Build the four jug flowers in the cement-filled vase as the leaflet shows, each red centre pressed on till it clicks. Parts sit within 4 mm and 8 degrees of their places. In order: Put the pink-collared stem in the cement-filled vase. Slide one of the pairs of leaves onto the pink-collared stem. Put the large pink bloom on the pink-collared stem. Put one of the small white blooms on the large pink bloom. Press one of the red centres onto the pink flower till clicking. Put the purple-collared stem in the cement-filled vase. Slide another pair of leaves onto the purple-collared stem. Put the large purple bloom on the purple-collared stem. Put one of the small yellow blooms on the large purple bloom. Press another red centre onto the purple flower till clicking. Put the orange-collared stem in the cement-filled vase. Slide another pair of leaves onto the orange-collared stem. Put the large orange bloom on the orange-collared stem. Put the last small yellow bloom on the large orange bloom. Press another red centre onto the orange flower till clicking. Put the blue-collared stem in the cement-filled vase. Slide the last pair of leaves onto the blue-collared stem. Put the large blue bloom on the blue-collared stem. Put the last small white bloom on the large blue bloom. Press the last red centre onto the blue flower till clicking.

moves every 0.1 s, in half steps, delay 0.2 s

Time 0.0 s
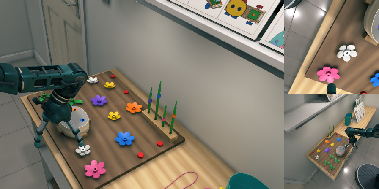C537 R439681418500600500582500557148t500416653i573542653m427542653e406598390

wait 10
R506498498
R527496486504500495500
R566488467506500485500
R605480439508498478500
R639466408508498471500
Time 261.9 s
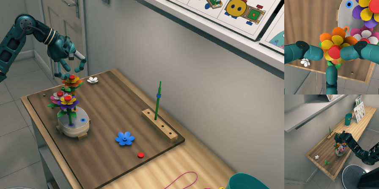C537 R442645467524596510404526486027t500478636i519511637m481511636e373636422

R606490500498502501500t500506497i492495495m508495495
R610496500498502501500t500499501i500500501m499500501
R612500498498502501500t500502500i496498499m504498499
R612500498498502501500t500499503i503502504m497502504
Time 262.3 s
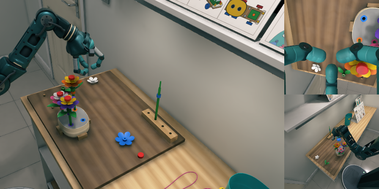C537 R461642467523597509404524486014t500483634i513507633m487507633e386633430

R610500500498502501500i502501502
R610500500498502501500
R611500501
R611500501500502500500
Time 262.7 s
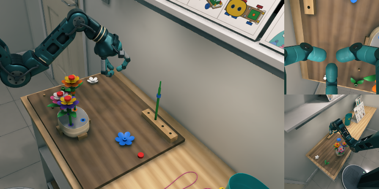C537 R485642466521597508403522487018t500482637i515508636m485508636e404626436

R610500500500502500500
R610502500498502501500
R606504500
R597506502
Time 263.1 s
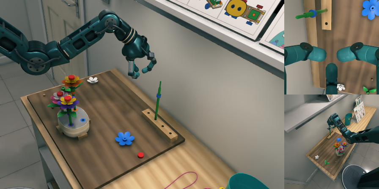C537 R509642466519598507403520488019t500482637i515509636m485509637e421615439

R568516501
R536522501
R513518500
hold
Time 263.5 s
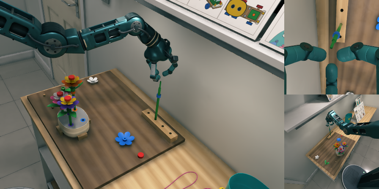C537 R527644466518598506402519489019t500482637i515509636m485509637e436599440

hold
hold
hold
hold
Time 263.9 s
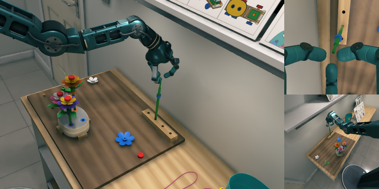C537 R528645466520598506403520489019t500482637i515509636m485509637e437598440

R500516503
R500530503498502501500
R498544501
R500550500500500500500
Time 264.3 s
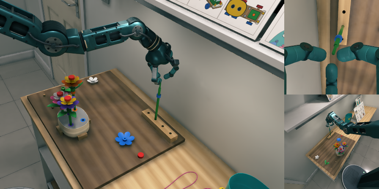C537 R528648466519598506403520489019t500482637i515509636m485509637e437598440

R500552500
R500544500
R500532500
R500522500
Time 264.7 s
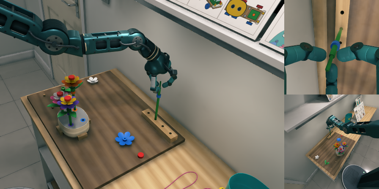C537 R528658466519598505402519489019t500482637i515509636m485509637e437597441

R500512500
hold
hold
Rt500503500i498499500m503498500
